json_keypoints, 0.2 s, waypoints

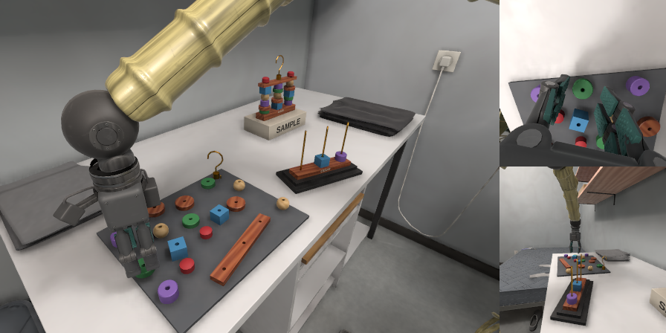R 776 224 839, -1 0 -100, 82 -57 0, 52. Camera 457 412 1204, 41 -75 -52, -87 -49 1
{"arm": {"points": [777.1, 224.2, 958.7, 746.7, 244.3, 838.9, 805.6, 203.3, 838.6]}}

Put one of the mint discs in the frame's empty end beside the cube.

{"arm": {"points": [777.4, 224.2, 939.5, 746.9, 244.3, 819.7, 805.8, 203.2, 819.3]}}
